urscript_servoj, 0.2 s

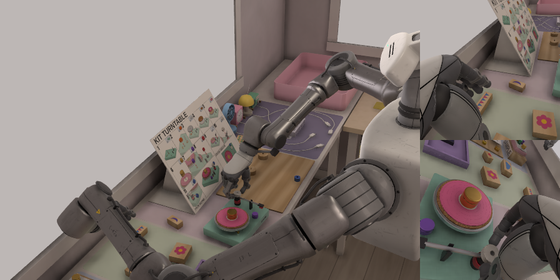R joints 70 53 -94 109 73 -28 2, 590 -89 72, 0 -1 -100, 28 96 -1, 15, tips 16 29 123, 18 72 124, 7 47 76, -11 44 68. L joints 40 49 -18 78 98 -79 -17, 676 313 166, -29 -42 -86, -74 67 -7, 104, tips 9 10 133, 25 -112 135, 7 -113 135, -11 -113 131. Torso joints 735. Base. Camera -202 1037 1114, 53 -67 -51, -80 -60 -5
servoj([1.2284, 0.9171, -1.6380, 1.9071, 1.2669, -0.4887, 0.0380]) # right
rq_move(219) # right
set_thumb([0.016, 0.029, 0.123]) # right
set_index([0.018, 0.072, 0.124]) # right
set_middle([0.007, 0.047, 0.076]) # right
set_ring([-0.011, 0.044, 0.068]) # right
servoj([0.6919, 0.8486, -0.3153, 1.3532, 1.7096, -1.3711, -0.3014]) # left
rq_move(0) # left
set_thumb([0.009, 0.010, 0.133]) # left
set_index([0.025, -0.112, 0.135]) # left
set_middle([0.007, -0.113, 0.135]) # left
set_ring([-0.011, -0.113, 0.131]) # left
set_torso([0.735])
set_base([0.000, 0.000, 0.0000])

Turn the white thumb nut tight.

servoj([1.2592, 0.8699, -1.5618, 1.7801, 1.7857, -0.6266, -0.6500]) # right
rq_move(218) # right
set_index([0.017, 0.073, 0.124]) # right
set_middle([0.007, 0.047, 0.079]) # right
set_ring([-0.011, 0.044, 0.070]) # right
servoj([0.6915, 0.8490, -0.3152, 1.3557, 1.7096, -1.3709, -0.2994]) # left
set_base([0.000, 0.000, -0.0002])
